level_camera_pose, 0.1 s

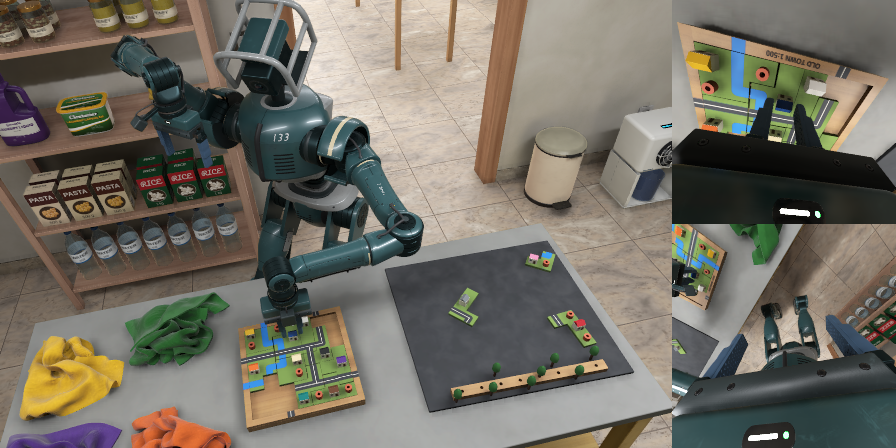R -406 685 987, 0 100 0, -87 0 49, 110. L -187 1031 718, 0 100 0, 98 0 21, 29. Base. Camera 1090, -5 69 72, 100 8 0
R399671497500600500413500549110 L453758430500600500598500521029 B500500500

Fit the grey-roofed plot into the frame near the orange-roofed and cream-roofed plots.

L453752430
